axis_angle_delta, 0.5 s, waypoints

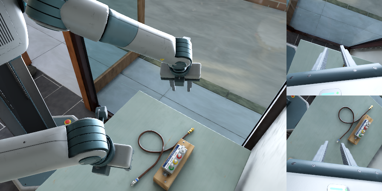R 698 29 962, -7 28 -96, 86 51 9, 46. L 657 416 959, -10 41 -91, 86 49 13, 46. Camera 931 -133 1567, -44 51 -74, 75 66 1

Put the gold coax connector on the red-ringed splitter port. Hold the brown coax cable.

right position: 1.9 4.2 -5.5; rotation: 0.22 0.18 -0.96 23.5; gripper: 3.9
left position: 6.0 -3.1 -5.1; rotation: 0.30 0.26 -0.92 24.4; gripper: 3.9
